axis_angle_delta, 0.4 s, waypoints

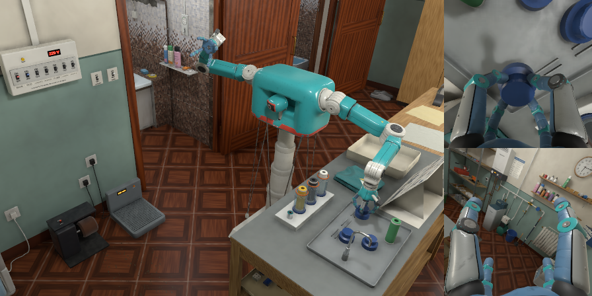R 413 -291 1446, 90 44 -7, 39 -86 -33, 126, tips 0 -73 123, 72 0 123, 0 72 123, -72 0 123. L 281 642 907, -1 0 -100, 99 14 -1, 42, tips 0 27 123, 28 0 123, 0 -29 123, -28 0 123. Base. Camera 1658 1071 1996, -61 -60 -52, -71 71 2

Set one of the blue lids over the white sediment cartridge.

right position: 0.0 0.0 0.0; middle: 0.0 0.0 0.0
left position: -0.7 -6.7 5.8; rotation: 0.10 -0.05 0.99 1.7; gripper: 2.7; thumb: 0.0 -2.0 -0.9; index: -2.7 0.0 -1.2; middle: 0.0 2.8 -1.4; ring: 2.7 0.0 -1.2
base: 0.0 0.0 0.0
